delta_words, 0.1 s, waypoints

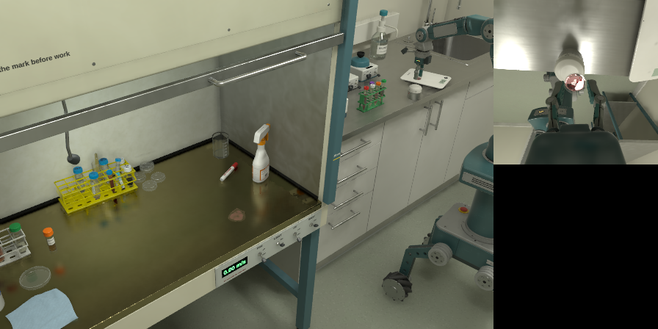R 808 933 2195, 1 100 -1, 70 0 72, 34. Base. Camera 1941, 0 55 84, 100 0 0

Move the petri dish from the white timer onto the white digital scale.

R right 24 up 7 away 50 ccw 1 tipleft 1 close 2 B500500500
